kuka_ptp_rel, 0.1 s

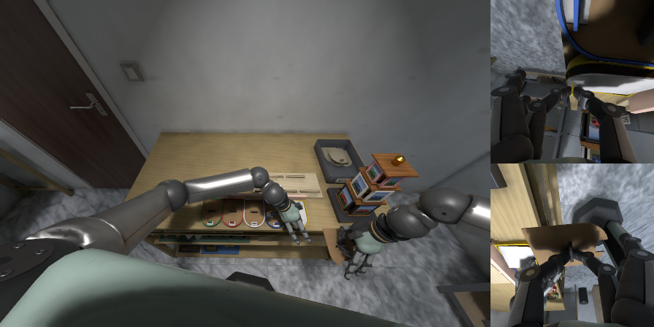R joints 93 75 -117 129 -62 -4 -53, 336 -288 122, -6 23 -97, -97 -23 0, 0, tips 0 -11 143, 23 78 145, 0 7 146, -23 87 142. L joints 45 13 -73 88 -56 -22 -34, 424 -164 47, -2 -59 -81, 99 11 -11, 0, tips 0 9 144, 23 -77 145, 0 -7 146, -23 -77 145. Torso joints 819. Base. Head 11 50. Camera 130 13 741, 63 13 -77, 19 -98 0

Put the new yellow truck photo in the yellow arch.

L: GRIP(0.1)
L: SET_thumb({thumb_x 0.0, thumb_y -1.8, thumb_z -0.7})
L: SET_middle({middle_x 0.0, middle_y 1.0, middle_z -0.9})
